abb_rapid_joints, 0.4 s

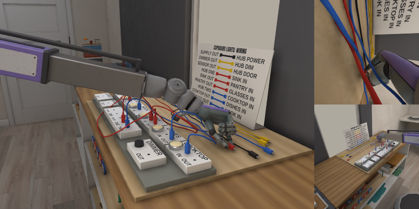R joints 28 76 258 -47 -30 -4, 771 -492 867, -12 -73 -67, 99 -16 0, 0, tips 13 41 123, 16 63 122, 6 37 86, -8 30 75, -17 31 66. Torso joints 686. Base. Camera 224 -963 1212, 51 81 -30, 84 -54 -1
MoveAbsJ [28.1,76.5,257.7,-47.1,-30.1,-3.9], vmax, fine, tool0;
g_MoveTo 0.0;
Set_thumb [13.4,40.9,122.6];
Set_index [15.7,62.6,122.1];
Set_middle [5.9,37.3,85.7];
Set_ring [-8.4,30.3,74.9];
Set_little [-17.4,31.4,66.4];
Set_torso [686.3];
Set_base [0.0,0.0,0.0];

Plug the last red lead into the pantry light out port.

MoveAbsJ [28.0,83.7,241.8,-39.4,-35.4,-13.0], vmax, fine, tool0;
Set_thumb [16.3,52.0,118.6];
Set_index [16.7,57.6,121.2];
Set_middle [6.9,35.3,81.4];
Set_ring [-8.2,28.7,68.7];
Set_little [-16.4,30.4,59.4];
